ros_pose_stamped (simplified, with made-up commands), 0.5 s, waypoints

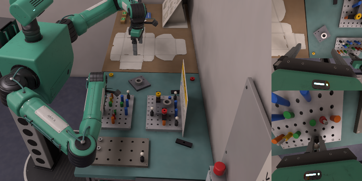R 362 -47 896, 0 0 -100, 18 -98 0, 16. L 471 283 1088, 0 0 -100, 0 -100 0, 110. Camera 790 -939 1886, -20 72 -66, 97 24 -3
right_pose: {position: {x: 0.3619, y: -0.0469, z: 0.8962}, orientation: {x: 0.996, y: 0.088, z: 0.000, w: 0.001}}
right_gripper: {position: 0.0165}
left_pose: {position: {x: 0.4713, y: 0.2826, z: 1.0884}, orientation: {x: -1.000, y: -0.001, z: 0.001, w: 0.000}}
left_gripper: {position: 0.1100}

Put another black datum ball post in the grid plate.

right_pose: {position: {x: 0.3620, y: -0.0464, z: 0.8951}, orientation: {x: 0.996, y: 0.088, z: 0.000, w: 0.001}}
right_gripper: {position: 0.0315}
left_pose: {position: {x: 0.4712, y: 0.2828, z: 1.0884}, orientation: {x: -1.000, y: 0.000, z: 0.001, w: 0.000}}
